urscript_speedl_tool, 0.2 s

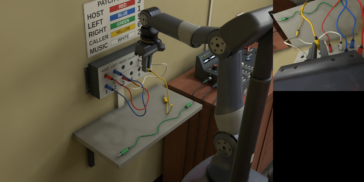R 39 696 1286, -6 100 5, -65 0 -76, 13. Camera 953, 0 53 85, 100 0 0

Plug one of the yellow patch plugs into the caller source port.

speedl(in_tool([-0.117, -0.031, 0.046, 0.00, 0.01, 0.12]), a=5)
rq_move(255)
